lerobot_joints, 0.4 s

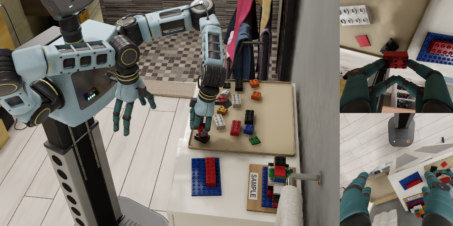R joints 157 28 -124 116 -36 77 153, 338 -84 285, 0 0 -100, 0 100 0, 112, tips 19 -66 131, 19 66 131, -19 66 131, -19 -66 131. L joints 101 47 -108 108 -70 78 5, 404 143 86, -22 -15 -96, 63 -78 -2, 40, tips 18 27 130, 19 -30 131, -19 -5 124, -19 5 124. Torso joints 795. Base. Camera 984 -759 1062, -47 61 -64, 83 55 -8
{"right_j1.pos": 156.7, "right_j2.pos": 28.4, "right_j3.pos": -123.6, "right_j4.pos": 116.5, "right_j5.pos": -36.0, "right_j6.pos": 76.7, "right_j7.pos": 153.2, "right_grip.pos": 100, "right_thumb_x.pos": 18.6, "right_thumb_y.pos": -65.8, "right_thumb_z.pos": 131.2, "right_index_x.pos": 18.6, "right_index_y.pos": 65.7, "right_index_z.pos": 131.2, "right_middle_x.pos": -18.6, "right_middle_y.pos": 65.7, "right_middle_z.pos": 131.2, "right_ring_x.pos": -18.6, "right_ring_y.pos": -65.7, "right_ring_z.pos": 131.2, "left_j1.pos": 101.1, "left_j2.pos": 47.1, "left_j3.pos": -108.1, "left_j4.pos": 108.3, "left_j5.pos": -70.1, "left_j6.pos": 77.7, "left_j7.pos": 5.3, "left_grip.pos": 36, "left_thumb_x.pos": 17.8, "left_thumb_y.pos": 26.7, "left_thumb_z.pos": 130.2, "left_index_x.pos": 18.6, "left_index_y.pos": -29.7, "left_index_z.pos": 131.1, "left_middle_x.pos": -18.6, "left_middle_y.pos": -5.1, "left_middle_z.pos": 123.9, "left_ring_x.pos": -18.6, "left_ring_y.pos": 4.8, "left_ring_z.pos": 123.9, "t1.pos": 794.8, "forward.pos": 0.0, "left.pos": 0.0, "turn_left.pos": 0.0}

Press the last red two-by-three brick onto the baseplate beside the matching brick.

{"right_j1.pos": 156.7, "right_j2.pos": 28.5, "right_j3.pos": -123.6, "right_j4.pos": 116.7, "right_j5.pos": -36.1, "right_j6.pos": 76.6, "right_j7.pos": 153.2, "right_grip.pos": 100, "right_thumb_x.pos": 18.6, "right_thumb_y.pos": -65.8, "right_thumb_z.pos": 131.2, "right_index_x.pos": 18.6, "right_index_y.pos": 65.7, "right_index_z.pos": 131.2, "right_middle_x.pos": -18.6, "right_middle_y.pos": 65.7, "right_middle_z.pos": 131.2, "right_ring_x.pos": -18.6, "right_ring_y.pos": -65.7, "right_ring_z.pos": 131.2, "left_j1.pos": 97.1, "left_j2.pos": 22.0, "left_j3.pos": -105.0, "left_j4.pos": 84.4, "left_j5.pos": -66.5, "left_j6.pos": 78.6, "left_j7.pos": 0.7, "left_grip.pos": 23, "left_thumb_x.pos": 18.3, "left_thumb_y.pos": -5.2, "left_thumb_z.pos": 116.1, "left_index_x.pos": 18.6, "left_index_y.pos": 20.1, "left_index_z.pos": 102.2, "left_middle_x.pos": -18.6, "left_middle_y.pos": 16.9, "left_middle_z.pos": 108.8, "left_ring_x.pos": -18.6, "left_ring_y.pos": -16.9, "left_ring_z.pos": 108.2, "t1.pos": 795.7, "forward.pos": 0.0, "left.pos": -0.1, "turn_left.pos": 0.0}
